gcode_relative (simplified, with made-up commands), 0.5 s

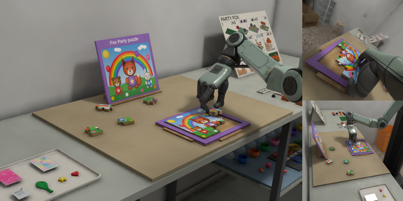R 475 -226 36, 6 9 -99, 44 89 11, 21, tips 22 28 129, 23 82 132, 8 54 76, -13 52 67. Base. Camera 236 1197 585, 29 -89 -35, -94 -33 6

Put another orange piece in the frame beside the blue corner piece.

G91 G1 X0.1 Y-0.4 Z-1.8 A-0.7 B-0.1 C-0.4 S6.0
